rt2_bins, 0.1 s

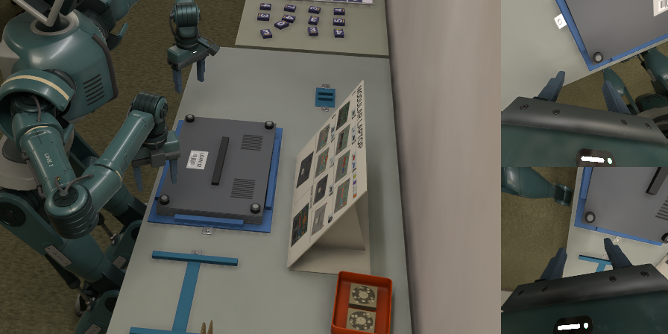R 306 -207 132, 0 0 -100, 89 46 0, 70. L 302 217 131, 0 0 -100, -61 -79 0, 70. Base. Camera 658 -1420 1220, -8 76 -64, 99 12 2

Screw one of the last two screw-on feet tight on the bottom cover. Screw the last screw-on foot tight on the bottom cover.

1 128 128 128 128 128 128 93 128 128 128 128 128 128 92 128 128 128
